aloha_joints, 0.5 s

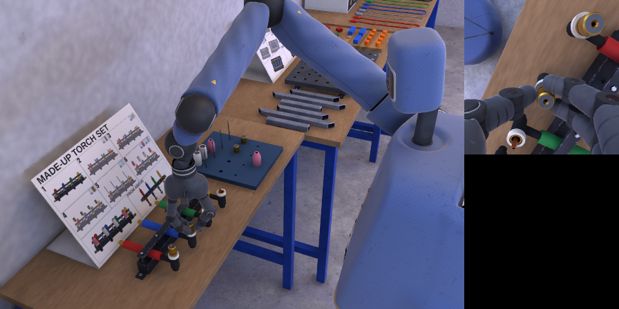R joints 123 1 -100 109 -70 28 170, 553 214 85, 0 0 -100, 87 50 0, 10, tips 0 -17 176, 15 10 176, -15 21 179. Torso joints 505. Base. Camera -79 963 998, 45 -68 -58, -86 -52 -5
[2.152, 0.024, -1.750, 1.903, -1.216, 0.490, 2.963, 0.07, 0.000, -0.017, 0.176, 0.015, 0.010, 0.176, -0.015, 0.021, 0.179, 0.505, 0.000, 0.000, 0.000]

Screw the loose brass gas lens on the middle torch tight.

[2.153, 0.026, -1.752, 1.903, -1.217, 0.490, 2.957, 0.18, 0.000, -0.025, 0.176, 0.015, 0.025, 0.178, -0.015, 0.025, 0.178, 0.505, 0.000, 0.000, 0.000]
